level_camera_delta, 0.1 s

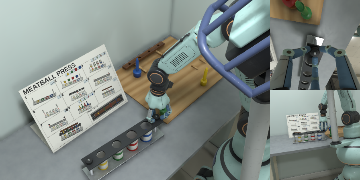R 83 1012 810, 0 100 0, 39 0 -92, 30, tips 0 -23 146, 20 12 146, -19 11 147. Base. Camera 1128, 0 73 69, 100 0 0

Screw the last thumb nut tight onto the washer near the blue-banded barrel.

R500500500500507500494t500502501i498498500m503498500 B500500500
